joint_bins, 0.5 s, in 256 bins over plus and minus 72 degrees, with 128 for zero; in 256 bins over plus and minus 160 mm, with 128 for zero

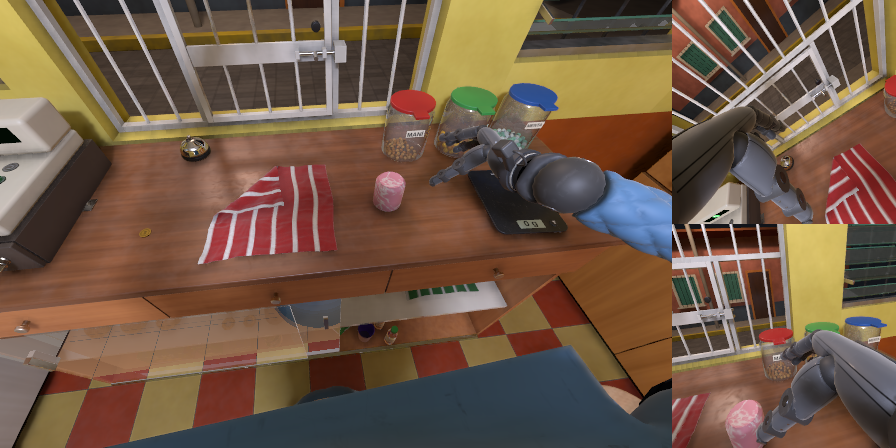R joints 11 71 -18 133 17 -50 109, 503 -307 1094, 54 51 -68, 81 -54 24, 93, tips 17 -9 123, 28 98 126, 6 103 125, -18 103 121. L joints 112 5 -52 57 54 -108 41, 586 64 1411, 0 0 -100, -100 0 0, 96, tips 17 13 122, 29 -106 123, 6 -107 125, -18 -107 121. Torso joints 434. Camera 112 -16 1432, 61 -11 -78, -18 -98 0

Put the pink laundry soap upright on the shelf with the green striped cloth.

124 92 119 131 91 96 146 247 128 128 128 128 128 128 128 128 128 128 128 128 127 128 128 129 128 128 128 255 128 128 128 128 128 128 128 128 128 128 128 128 130
